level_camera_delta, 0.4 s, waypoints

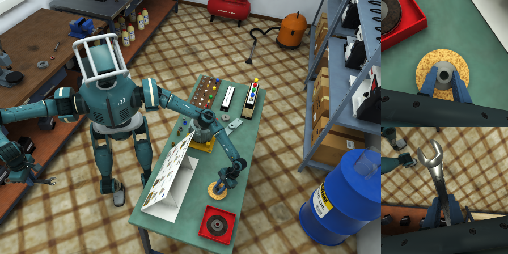R -636 1050 577, 0 100 0, 1 0 -100, 17. L 212 1360 721, -45 87 -22, -44 0 90, 29. Base. Camera 2150, 3 76 65, 100 -4 0

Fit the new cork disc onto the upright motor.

R500499500500500500483 L446365475500481501471 B500500500
